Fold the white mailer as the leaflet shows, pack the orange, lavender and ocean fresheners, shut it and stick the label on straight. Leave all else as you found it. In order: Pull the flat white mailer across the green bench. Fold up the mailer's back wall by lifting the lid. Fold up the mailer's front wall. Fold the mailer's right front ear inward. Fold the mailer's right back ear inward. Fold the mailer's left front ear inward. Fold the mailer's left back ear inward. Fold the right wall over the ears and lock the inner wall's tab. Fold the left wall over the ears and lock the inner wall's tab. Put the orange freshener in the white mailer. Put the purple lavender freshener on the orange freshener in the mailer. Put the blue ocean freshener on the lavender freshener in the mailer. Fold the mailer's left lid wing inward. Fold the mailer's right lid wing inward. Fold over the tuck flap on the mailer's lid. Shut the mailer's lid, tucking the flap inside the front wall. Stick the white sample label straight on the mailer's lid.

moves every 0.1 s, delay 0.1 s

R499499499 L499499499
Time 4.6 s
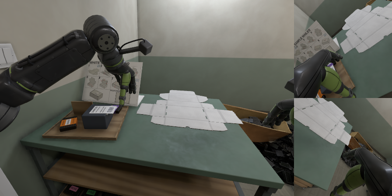C524 R592558325500600501521499598096t515488623i521606624m504606625r487607622l472604602e610509227 L479543356500600500479501402096t515512623i521394624m504394625r487393622l472396602e410531308 E512523

R499497499 L499497499
R500492499e500493500 L499492499e500493500
R500485499e500486500 L500485499e500486500
R499479499e500481500 L500480499e500481500
R499475499e499479500 L499476498e501479500
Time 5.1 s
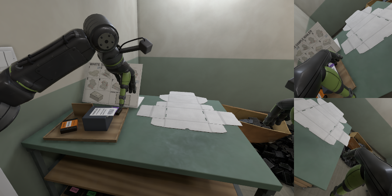C524 R592558325500600500521500598096t515488623i521606624m504606625r487607622l472604602e610510227 L479542356500600500479500402096t515512623i521394624m504394625r487393622l472396602e410532307 E512523

R499474499e499479500 L499474499e501478500
R499476499e500480500 L499476499e501479500
R500479499e500480500 L499479499e500480500
R500480499e500480500 L500480499e500480500
R499479499e500480500 L500480499e500480500
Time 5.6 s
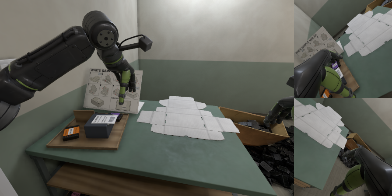C524 R592557325500600500521500598096t515488623i521606624m504606625r487607622l472604602e610509227 L479541356500600500479500402096t515512623i521394624m504394625r487393622l472396602e411531307 E512523

R499479499e500480500 L499479499e500480500
R499479499e500480500 L499479499e500481500
R499480499e500481500 L499480499e500481500
R499480499e500481500 L499480499e500481500
R499481499e500481500 L499480499e500481500
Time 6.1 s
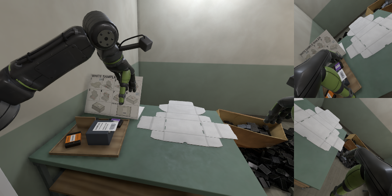C524 R592556325500600501521500598096t515488623i521606624m504606625r487607622l472604602e610509226 L479541356500600500479500402096t515512623i521394624m504394625r487393622l472396602e411531307 E512523

R499480499e500481500 L499480499e500481500
R499482499e501481501 L499482499e499483500
R499486499e501482501 L499486499e498484501
R500493499e501489501 Le498491500
hold
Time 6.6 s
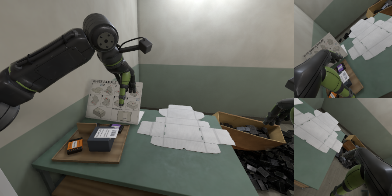C524 R592558325500600501521499598096t515488623i521606624m504606625r487607622l472604602e610509227 L479543356500600500479501402096t515512623i521394624m504394625r487393622l472396602e410531307 E512523

hold
L500497498
L500497498
hold
R499498499 E493512
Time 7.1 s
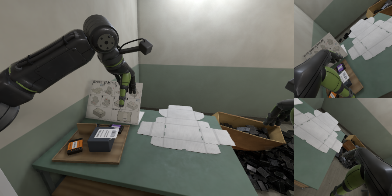C524 R592559324500600500521500598096t515488623i521606624m504606625r487607622l472604602e610509226 L479543356500600500479500402096t515512623i521394624m504394625r487393622l472396602e410531307 E512523

E479535
E465560
E459571
E466559
hold
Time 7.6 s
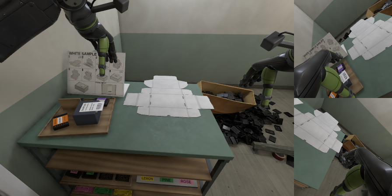C538 R577553339500600500507500600096t515488623i521606624m504606625r487607622l472604602e609503244 L461537354500600500492500400096t515512623i521394624m504394625r487393622l472396602e399525296 E504537

hold
hold
hold
hold
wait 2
B501497501
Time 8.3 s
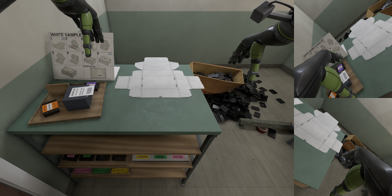C542 R572551344500600500502500600096t515488623i521606624m504606625r487607622l472604602e608501251 L455535353500600500497500400096t515512623i521394624m504394625r487393622l472396602e396523293 E501542

B504490505
B509480510
B514469515
B518460519
B521452523
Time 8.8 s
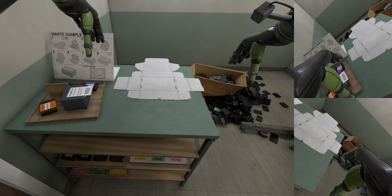C542 R573550344500600501502499600096t515488623i521606624m504606625r487607622l472604602e607501250 L455535353501600501497501400096t515512623i521394624m504394625r487393622l472396602e396523293 E501542

B523447526
B525444528
B526444528
B525445527
B523449525
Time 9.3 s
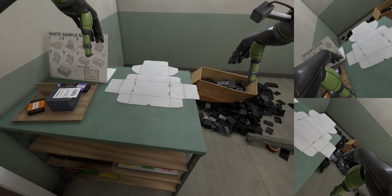C542 R572551344500600500502500600096t515488623i521606624m504606625r487607622l472604602e605501249 L455535353500600500497500400096t515512623i521394624m504394625r487393622l472396602e393523293 E501542

B521453523
B517461519
B513470514
B508481509
B503491505
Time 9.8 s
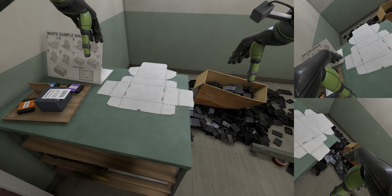C542 R571551343499600500502500600096t515488623i521606624m504606625r487607622l472604602e605501249 L454535353500600500497500400096t515512623i521394624m504394625r487393622l472396602e393523292 E501542

hold
hold
hold
hold
R502500500 L502499500
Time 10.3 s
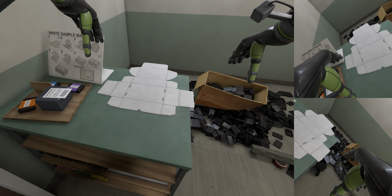C542 R572550343500600501502499600096t515488623i521606624m504606625r487607622l472604602e608501251 L455535353500600501497501400096t515512623i521394624m504394625r487393622l472396602e396523293 E501542

R501498499 L500499499
R503495498501501501500
R507493497501503502500
R513490496502504503500
R520488495502505504500e512512490
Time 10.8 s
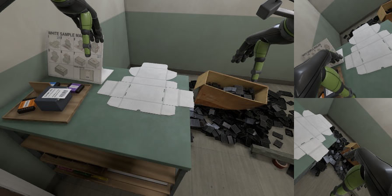C542 R574549343498600501505499600096t515488623i521606624m504606625r487607622l472604602e609502249 L455535353500600500497500400096t515512623i521394624m504394625r487393622l472396602e396523292 E501542

R525487493502507505500e515516488
R529486491503508507500e517518486
R532485489503509508500e518521484
R535487487503509510500e518526484
R537490485502510511500e518531484
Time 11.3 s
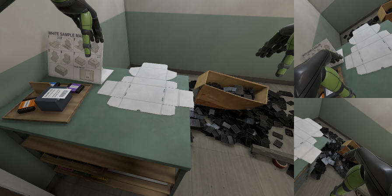C542 R590542339485599508520495598096t515488623i521606624m504606625r487607622l472604602e617511242 L455535353500600500497500400096t515512623i521394624m504394625r487393622l472396602e396523292 E501542

R537494483502510513500e518535486 L499499499
R537498482501509514500e517539487
R536503482501508515500
R532508483500507517500
R527513484499506519500
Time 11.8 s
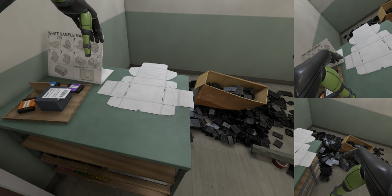C542 R610541330461590516538500593096t515488623i521606624m504606625r487607622l472604602e627532234 L454535353500600500497500400096t515512623i521394624m504394625r487393622l472396602e396523293 E501542

R522518486499505519500
R515522489498502519500
R508525493498500520500e497552514
R502527498497499521500e493551521
R497531506495500522500e489546526
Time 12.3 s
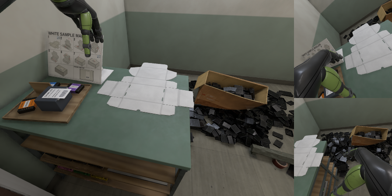C542 R618552325430569517539518590096t515488623i521606624m504606625r487607622l472604602e629561237 L454535353500600500497500400096t515512623i521394624m504394625r487393622l472396602e395523293 E501542

R495536517490504525500e484543532
R492541530484509527500e480537538
R486546542477514528500e476530543
R477547549472516526500e473523545
R468544550471515521500e472515546
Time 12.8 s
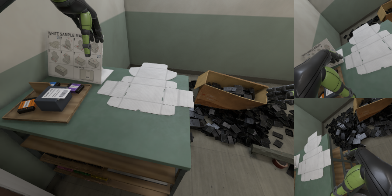C542 R613574341406531516533561572096t515488623i521606624m504606625r487607622l472604602e619583255 L454535353500600500497500400096t515512623i521394624m504394625r487393622l472396602e395523293 E501542

R461537547471513516500e471509544
R456530543472512512500e471503542
R455524538475510508500e471498538
R457518532478508504500e472494534
R460513525480507502500
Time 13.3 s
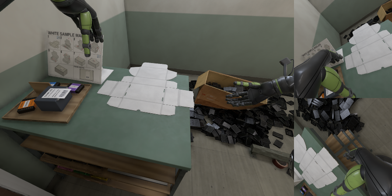C542 R591593365405517525523595523096t515488623i521606624m504606625r487607622l472604602e603587279 L454535353500600500497500400096t515512623i521394624m504394625r487393622l472396602e396523292 E501542

R464509520483506500500
R470505515487505499500
R476502511490504498500
R483501507493503498500
R490500503496502499500
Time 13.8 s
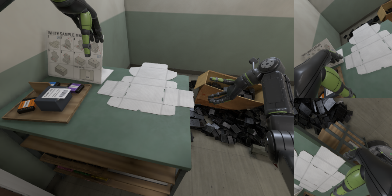C542 R575597375407525529524597495096t515488623i521606624m504606625r487607622l472604602e593583291 L454535353500600500497500400096t515512623i521394624m504394625r487393622l472396602e396523292 E501542

R496499500
hold
R500499499
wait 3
R499498498
R499497497
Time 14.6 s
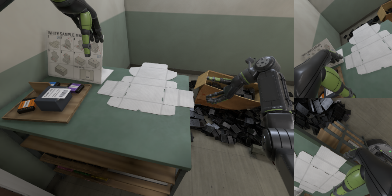C542 R573598376408526529524597492096t515488623i521606624m504606625r487607622l472604602e591582292 L454535353500600500497500400096t515512623i521394624m504394625r487393622l472396602e396523292 E501542

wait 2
R499499499
L500500499
L502505500500503501500
L505512501501507502500
L507520502502510504500e499515506
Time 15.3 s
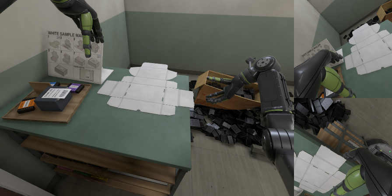C542 R573597376408526529524597492096t515488623i521606624m504606625r487607622l472604602e591583292 L455536353500600500495500400096t515512623i521394624m504394625r487393622l472396602e396524292 E501542

L510527503502514505500e499522508
L514533503503518506500e499526509
L517538501504521506500e498530508
L519542498505524506500e497535507
L520545494506526506500e498539506
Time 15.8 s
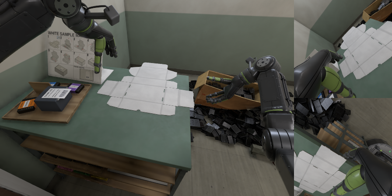C542 R573597376408526529524597492096t515488623i521606624m504606625r487607622l472604602e591582292 L461552355491599507467503406096t515512623i521394624m504394625r487393622l472396602e395535296 E501542

L522545490508527505500e496540502
Re500499501 L523544487509528504500e496542499
L524541482510528504500e497543497
L524537478511527503500e497542494
L523532476512525501500e497539491
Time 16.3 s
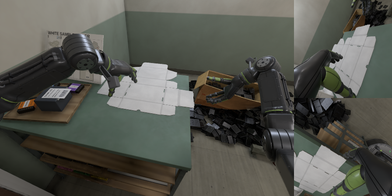C542 R573597375408526529524597492096t515488623i521606624m504606625r487607622l472604602e591582292 L474577350489595528423510436096t515512623i521394624m504394625r487393622l472396602e393558297 E501542

L521526474513524500500e497538488
L519521473513522500500e496537486
L516516474512519499500e497531486
L514511476512516498500e498525486
L511507479510513498500e497521487
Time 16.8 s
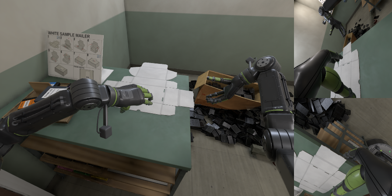C542 R573597376408526529524597492096t515488623i521606624m504606625r487607622l472604602e591582292 L486590338506585552404520479096t515512623i521394624m504394625r487393622l472396602e391578290 E501542

L509504481508510498500e498517489
L506503486506507499500e499512492
L503501491505505499500e499507494
L501500496
L500499498
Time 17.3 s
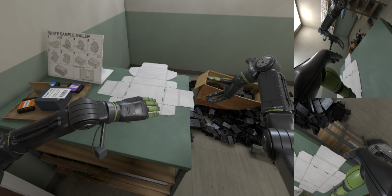C542 R573597376408525529524597492096t515488623i521606624m504606625r487607622l472604602e591582292 L491593330518576562403524499096t515512623i521394624m504394625r487393622l472396602e390586285 E501542

hold
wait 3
L499499498
hold
hold
R499500499t500501500i500499500m500499500r500499500l500499500 L499499499
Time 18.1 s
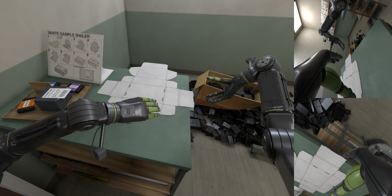C542 R573597376408525529524597492096t515488623i521606624m504606625r487607622l472604602e591582292 L491593329518576562403524499096t515512623i521394624m504394625r487393622l472396602e390586285 E501542

R499507499t500512501i500488501m500488500r500488500l500491505
R499515498t500511501i500487501l500492504
R499518498t500515501i500487501m500488500r500489500
R500518498t500513500i500488500m500488500r500488500l501490504
R500519498t500513500i500489500m500488500r500488500l500487502
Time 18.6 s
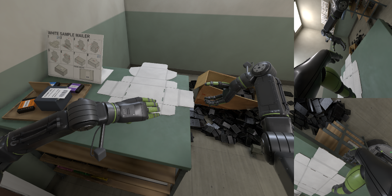C542 R573604375408525529524597492074t515502624i521591626m504593625r488594622l473594608e591585291 L491593329518576562403524499096t515512623i521394624m504394625r487393622l472396602e390586284 E501542

R499519498t500512500i500490500m500488500r500488500l500487501
R499518498t500511500i500489500m500488500r500488500l500490500
R499518498t500510500i500488500m500488500r500488500l500491499
R498518499t500508500i500494500m500495500r500495500l500496500
R497518500t500502500i500496500m500495500r500495500l500496500
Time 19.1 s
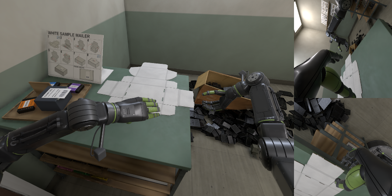C542 R573615375408525529524597492038t515520624i521572626m504573625r488574622l473575609e590589289 L491593329518576562403524499096t515512623i521394624m504394625r487393622l472396602e390586284 E501542

R493515501t500503500l500498500
R488513502t500503499i500495499
R485511503t500502500i500499500
R483508504
R482504504
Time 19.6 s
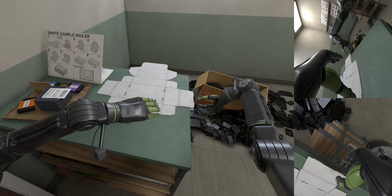C542 R568623377408526529524597492030t515524624i521569625m504570625r488571622l473573609e587592290 L491593329518576562403524499096t515512623i521394624m504394625r487393622l472396602e390586285 E501542

R482500504t500504500i500496500m500495500r500495500l500495500
R485498504t500505500i500495500
R489498502t500504499i500497499m500499499
R495499500t501513497i500493498m500497499
Rt500503499i500497499m500498499
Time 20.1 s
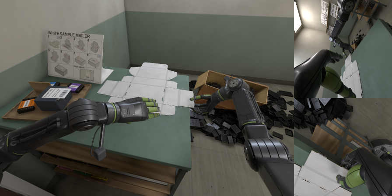C542 R560624379408526529525597492022t515529624i521565625m504567625r488566622l473568609e583593291 L491593329518576562403524499096t515512623i521394624m504394625r487393622l472396602e390586284 E501542

Rt501508498i500495499m500496499
Rt499498502i500499501m500497501r500495500l500495500
Ri500499501m500497501
Rt499499502i500499501m500497501r500494500l500495500
Rt500503500i500496500m500495500r500494500l500495500
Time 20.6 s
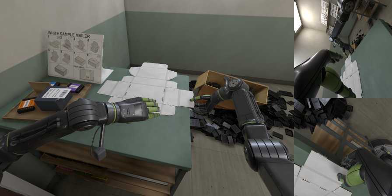C542 R560624379408526529525597492013t515533624i521561625m504562625r488561622l472563609e583593291 L491593329518576562403524499096t515512623i521394624m504394625r487393622l472396602e390586284 E501542

Rt500505500i500496500m500495500r500494500l500495500
Rt500505500i500495500m500495500r500494500l500495500
Rt500504500i500496500m500495500r500494500l500495500
Rt500505500i500495500m500495500l500495500
Rt500501500m500497500r500498499l500495500
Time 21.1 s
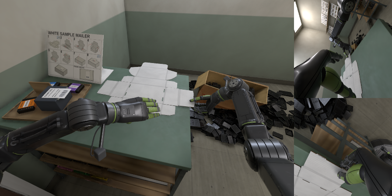C542 R560624379408526529525597492002t515538625i521555625m504555626r487554623l472556609e582593291 L491593329518576562403524499096t515512623i521394624m504394625r487393622l472396602e390586284 E501542

Rt501514494i500494497m500497498r501496498
Rt503527487i499489494m500495496r501495498
Rt505535481i499485492m501493495r501494498
Rt504533483m501492496r501494497l501499500
Ri497484492r501493497
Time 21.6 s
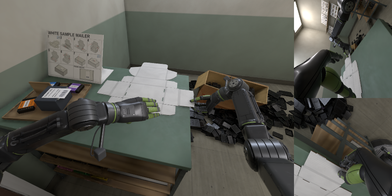C542 R560624379408526529525597493000t516541624i525553625m504553624r487553622l472552609e583593291 L491593329518576562403524499096t515512623i521394624m504394625r487393622l472396602e390586284 E501542

hold
hold
B498503497
B491513488
Ri492484492 L498498498 B482525475
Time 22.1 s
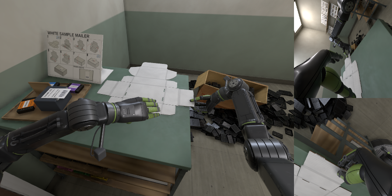C543 R559624379408525529524597492000t517540624i527551624m505552624r488553622l473551609e582593291 L491593329518576562403524499096t515512623i521394624m504394625r487393622l472396602e389586284 E501542

B475536464
B471543459
B470544458
Rr501492496 B473539461
R502501503499500500500 B478531468
